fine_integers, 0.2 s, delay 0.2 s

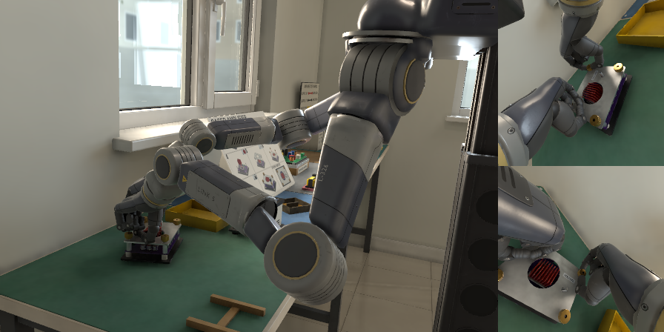R 582 126 41, 1 1 -100, 91 42 1, 2, tips 14 35 106, 18 58 107, 7 45 63, -11 43 56, -22 42 51. L 522 213 38, 11 -4 -99, -94 33 -12, 0, tips 17 -41 104, 20 -51 106, 7 -45 63, -10 -43 56, -22 -42 51. Base. Camera 6 882 386, 38 -90 -21, -92 -40 5
58153,12593,4091,-16901,-26480,-215,158,1420,3466,10563,1842,5766,10742,664,4482,6280,-1052,4280,5591,-2225,4214,5069,52167,21291,3772,-17744,25034,-1428,0,1674,-4118,10353,1956,-5121,10568,662,-4523,6268,-1014,-4273,5602,-2202,-4207,5068,0,0,0

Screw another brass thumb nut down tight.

58238,12639,4019,-16898,-26476,-200,0,2321,5366,9263,2242,4166,9742,665,4484,6271,-1073,4307,5586,-2189,4214,5061,52016,21465,2429,-17813,25127,-1134,0,1807,-4594,10366,2063,-4506,10396,660,-4478,6343,-1041,-4258,5613,-2166,-4208,5055,9,0,-1
